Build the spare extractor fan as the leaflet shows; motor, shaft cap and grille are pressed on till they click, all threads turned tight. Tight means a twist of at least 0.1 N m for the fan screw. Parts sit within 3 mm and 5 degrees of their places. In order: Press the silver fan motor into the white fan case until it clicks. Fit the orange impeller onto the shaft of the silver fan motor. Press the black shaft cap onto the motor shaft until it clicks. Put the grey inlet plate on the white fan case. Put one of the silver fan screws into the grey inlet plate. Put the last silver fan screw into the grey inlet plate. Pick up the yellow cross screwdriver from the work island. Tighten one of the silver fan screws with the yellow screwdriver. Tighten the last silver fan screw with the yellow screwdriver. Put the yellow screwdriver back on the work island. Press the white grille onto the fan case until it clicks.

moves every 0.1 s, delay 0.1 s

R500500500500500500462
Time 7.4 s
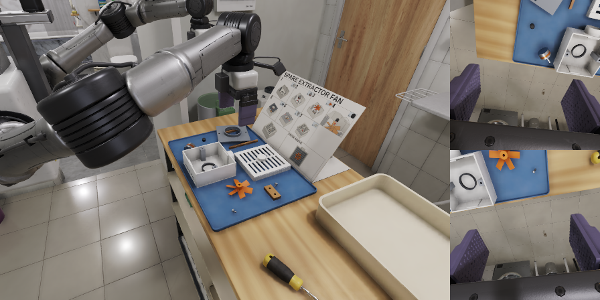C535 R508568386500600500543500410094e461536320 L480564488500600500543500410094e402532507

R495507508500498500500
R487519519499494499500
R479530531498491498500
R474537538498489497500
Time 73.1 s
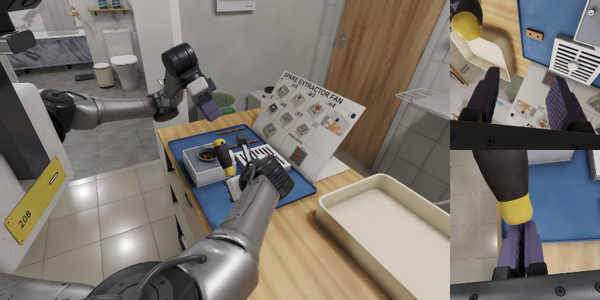C535 R505611371466568565587497549005e484564270 L493581407547582468480545587055e441604473

R473482533512505509500 L488476474489498524500e515459495
R482488522509503506500 L492484482492498517500e506472500
R491494510 L496492492
hold
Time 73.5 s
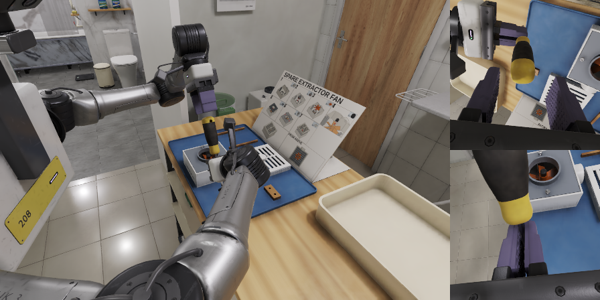C535 R495604384464553577590500543005e484567272 L488572398521588458463547580055e448586471

hold
hold
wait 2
R500501500
hold
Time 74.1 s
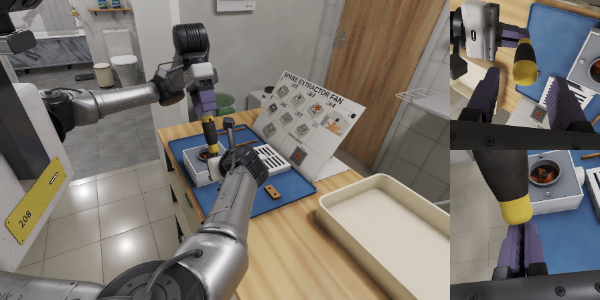C535 R495604384464553577590500543005e484568272 L488572398521588457463547580055e448585471

hold
hold
L502513494498493504500e496498504
L504525488497486507500e495501505
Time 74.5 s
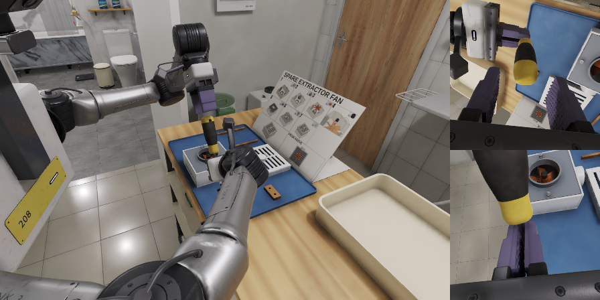C535 R495604384464553577590500543005e484568272 L489573397521588457462548579055e448586471

L505526487497488507500e499506500
L504521489498494504500
L504519491499497501500
L503516492
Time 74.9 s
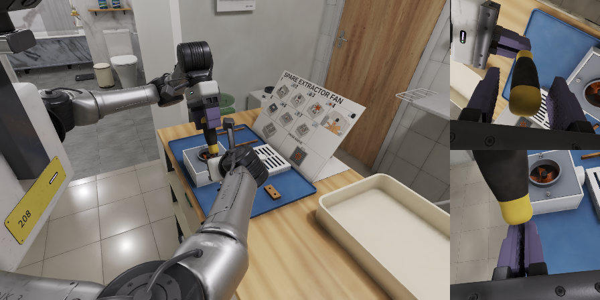C535 R495604384464553577590500543005e484568272 L490583392520588457447546571055e447587471

L502510495
hold
hold
R500500501
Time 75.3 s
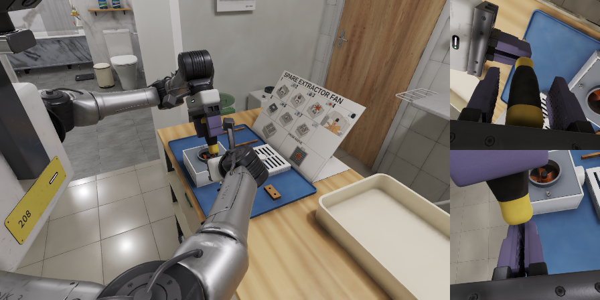C535 R495604384464553577590500543005e484568272 L491587391520588457447547571055e448590470

hold
R500500500
L500500500500500500460
L501500500500500500460
L501500500500500500460
hold
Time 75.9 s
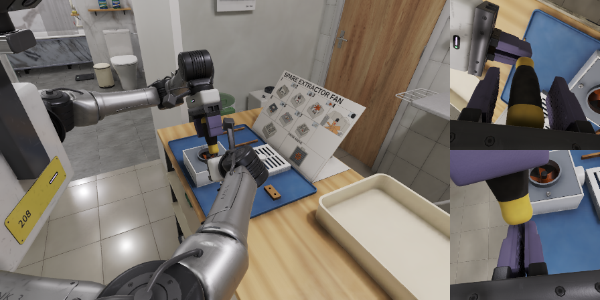C535 R495605384464553577590500543005e484568272 L491587391520588457447547571054e448590470

L500500500500500500460
L500500500500500500460
hold
hold
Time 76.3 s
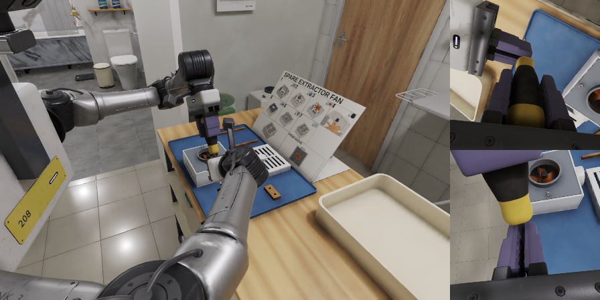C535 R495605384464553577590500543005e485568272 L491587391520588457447547571029e448590470

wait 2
R500500500500501500540 L500500499
R500499499500501500540
R501499499500500500540
R501499500500500501540
R500500500500500501540
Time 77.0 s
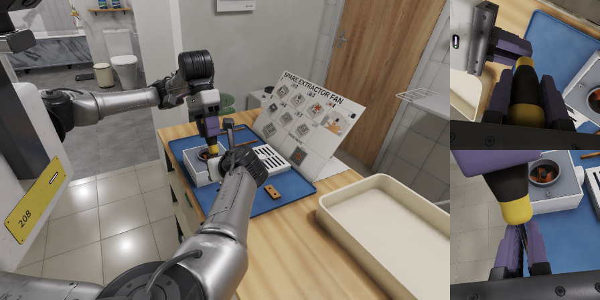C535 R495604384464553577590500543014e484568272 L491587390520588457447546571029e448590470

R500500499500500500540 L500499501500498501500
R503496494500500500540 L498499504500487506500
R506492488500500500540 L497499508499475512500
R510488482498501499540 L496499512499464517500
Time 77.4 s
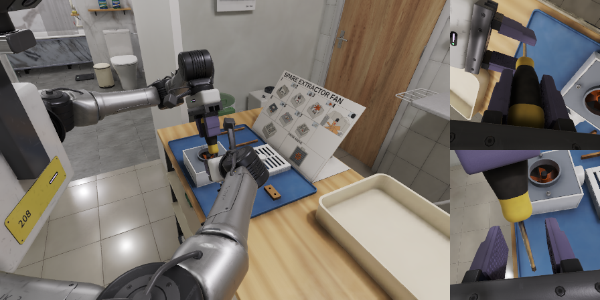C535 R495604383464553577590500543050e484568271 L491587391520589459440544567029e448590470

R512489480494503498535 L495499513499458520500
R518494482482508494500 L494498513499455521500
R522500485471512490500 L494498513499454520500e496484506
R521501489470513489500 L495498514500453518500e493476509
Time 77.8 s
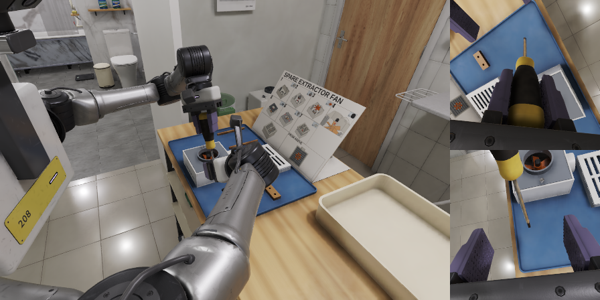C535 R501600375470563572593502537086e482559268 L489586396516593468405523520029e447586472

R516502492476511491500 L495498515501452516500e493477508
R508502495486506495500e493477516 L494498514501452515500e493478507
Re496488509 L494498513502451514500e492478507
L494498513502451512500e494481504
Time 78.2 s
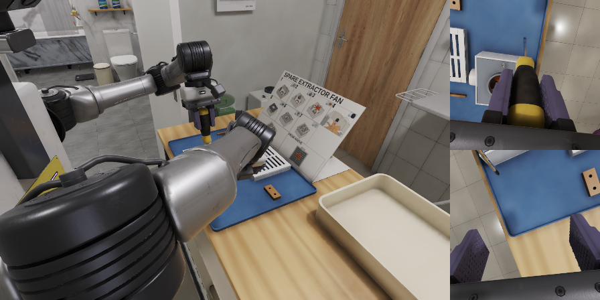C535 R507600372488585550597500523094e478539277 L487586401512597478408503461029e444577475

L494497513503451511500e492476505
L494498513504451509500e491478506
L495497514505451508500e492478504
L494499513505451507500e492479503
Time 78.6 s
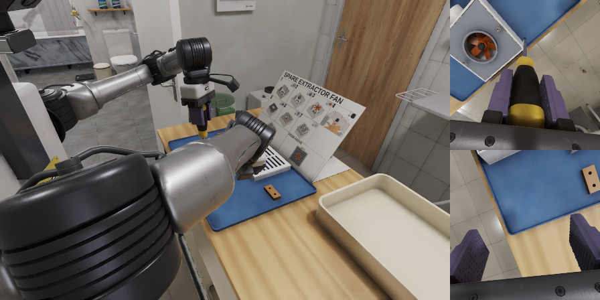C535 R507601371488586549597500523094e477538278 L484585408506599491465493407029e441567477

L495499512505454506500e493484503
L496504508503469504500e496494502
L498509504501486502500
L499507501501496501500
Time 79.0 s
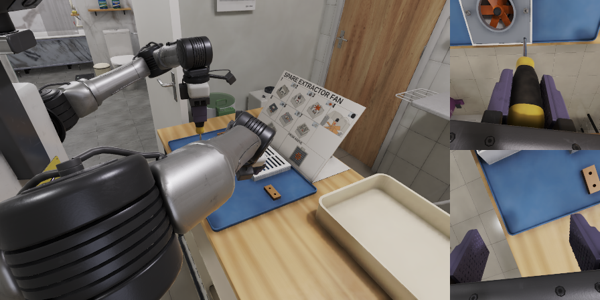C535 R507601371488586549597500523094e478538278 L482585412501600500525499403029e438561478

L500503500
L501500500500500500500
hold
L502500500
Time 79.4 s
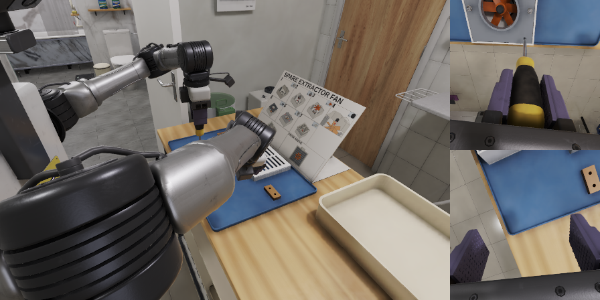C535 R507601371488586549597500523094e478538278 L482587413500600500529500404029e438562478

L510501503
L519503506
L525504508
L524505507
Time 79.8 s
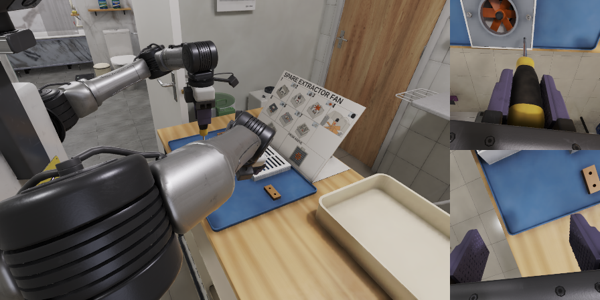C535 R507601371488586549597500523094e478538278 L486588414500600500529500404029e439563478

L516506505
L507508502
L502509501
L500509500
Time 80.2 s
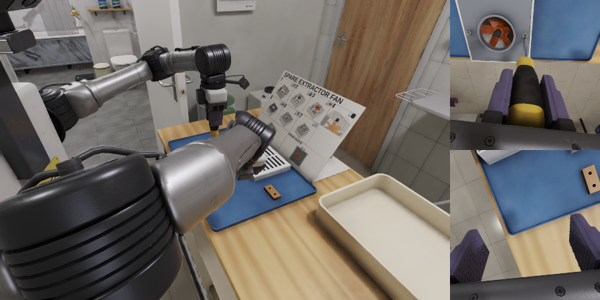C535 R507601371488586549597500523094e478538278 L493590416500600500529500404029e442564476

L500507500
L500505500
hold
hold
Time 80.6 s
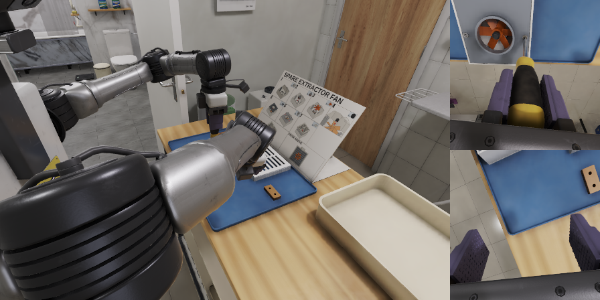C535 R507601371488586549597500523094e478538278 L493593416500600500529500404029e441566477

hold
L500503500501522500500
L500503499501544500500e501501499
R500500500 L500504499501555500500
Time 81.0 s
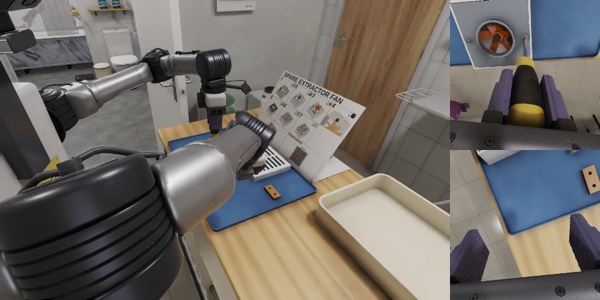C535 R507601371488586549597500523094e478538278 L493593416500600500509500400029e442566477

L500504499500556499500
L499504499500556499500
L499503499500556500500
L500503499500556500500e501504500
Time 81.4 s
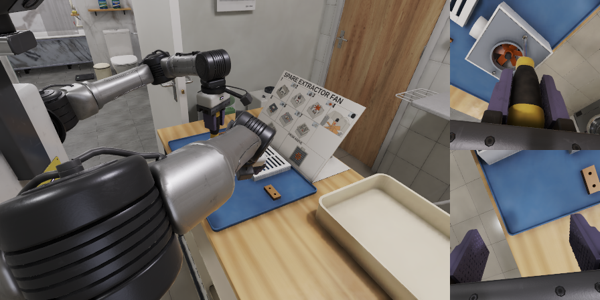C535 R507601371488586549597500523094e477538278 L493593416500600500435500424029e442568476

L500503499500556500500
L499503499500557500500e499500501
L499503499500557500500e497495502
L499503500500556500500
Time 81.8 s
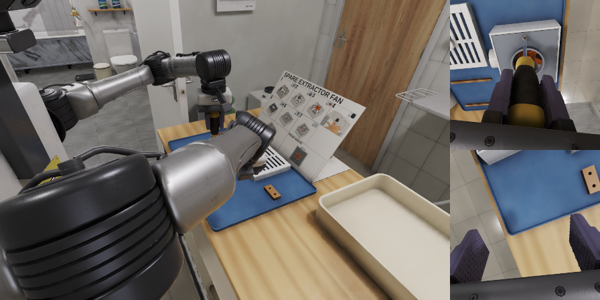C535 R507601371488586549597500523094e478538278 L493593415500600500400500495029e443568476

L499503500500556500500e499501501
L499503500500556500500
L498503500500556500500
L498503500500556500500e499502501
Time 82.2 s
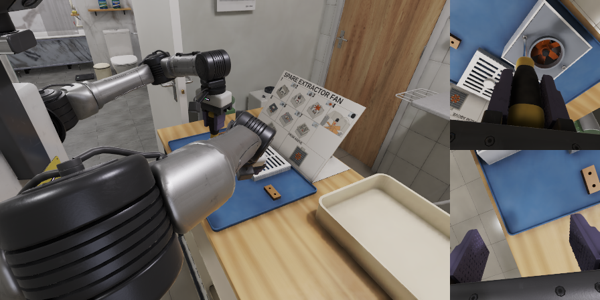C535 R507601371488586549597500523094e478538278 L493593416500600500427500568029e442568476

L499503500500557500500
L499503500500557500500e498499502
L499502500500552500500e498495501
L499498500500533500500
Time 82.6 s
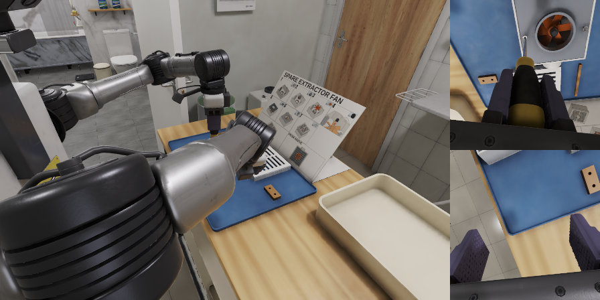C535 R507601371488586549597500523094e478538278 L492593416500600500499500600029e442568477

L499494500500510500500
L500494500500479500500
L501497500500454501500e499493500
L501500499500443501500
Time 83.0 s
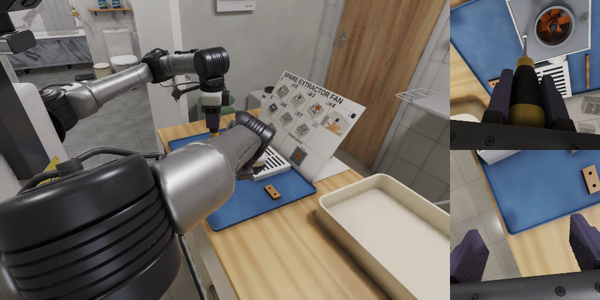C535 R507601371488586549597500523094e478538278 L492592416500600500496500600029e442566477

L500499499500441500500
L500500499500440500500e499495500
L501500500500440500500
L501500500500440500500
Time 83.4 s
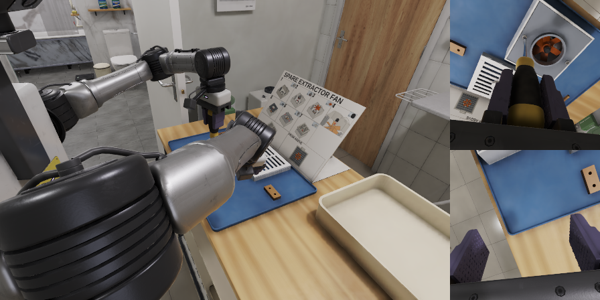C535 R507601371488586549597500523094e478538278 L493592415500600500422500562029e441564476

L501499500500440500500e498492500
L501499500500440500500
L501499501500440500500
L500500500500441500500
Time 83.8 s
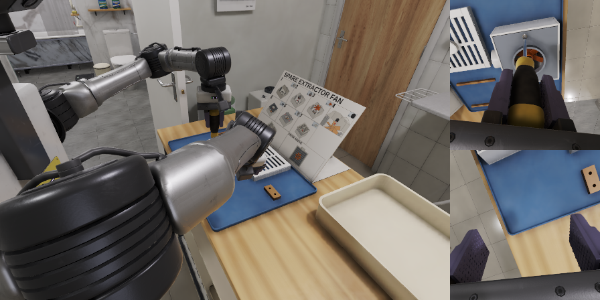C535 R507601371488586549597500523094e478538278 L493592416500600500402500480029e441561476

L500500500500440500500e498495501
L500500501500440500500
L501500501500440500500e497493501
L500500501500440500500
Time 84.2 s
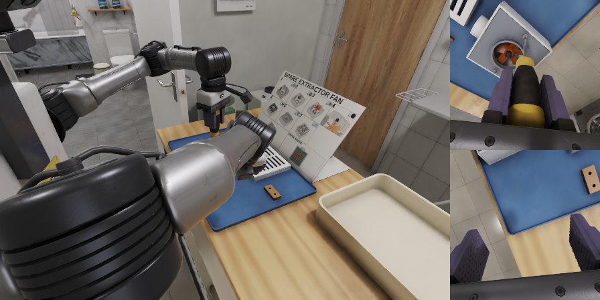C535 R507601371488586549597500523094e478538278 L493592416500600500451500413029e440559476

L500499500500440500500
L500499501500440500500e497494501
L500500501500440500500
L500500501500440499500
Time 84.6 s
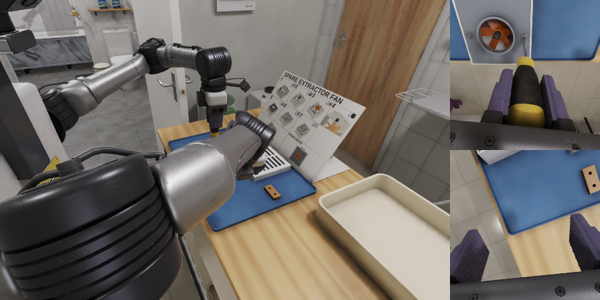C535 R507601371488586549597500523094e478538278 L493592416500600500536500407029e439557476

L499500500500441499500e497492500
L499500500499441500500
L499500500499444500500
L500504500500464500500
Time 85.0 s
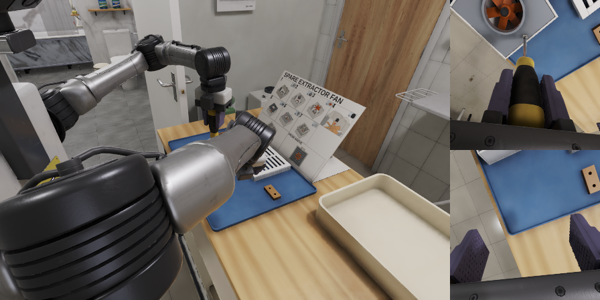C535 R507601371488586549597500523094e478538278 L493592416500600500594500466029e438554477

L500508500500486500500
hold
hold
L499503500
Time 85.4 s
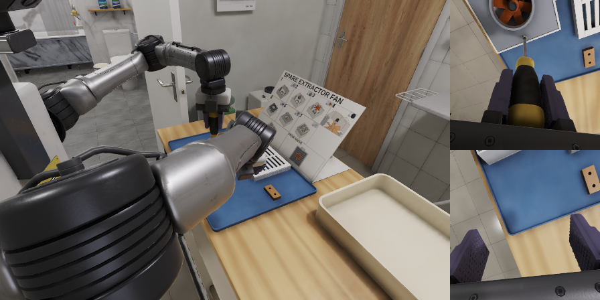C535 R507601371488586549597500523094e478538278 L493593416500600500599500487029e438555477

hold
L500503500500504500500
L500503500500524500500e501501499
L501503500501546500500
L501503499501558500500
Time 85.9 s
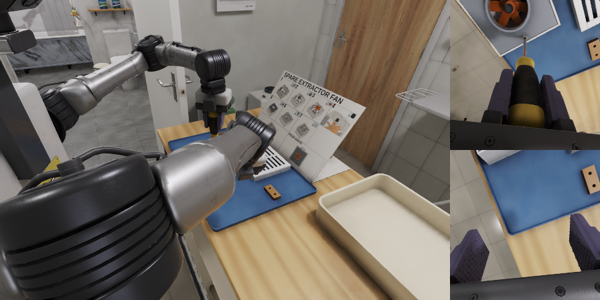C535 R507601371488586549597500523094e478538278 L493593416500600500594500466029e438555477

L501503500500561500500e502505500
L500503500500561500500
L500503500500561500500
L500503499501561500500
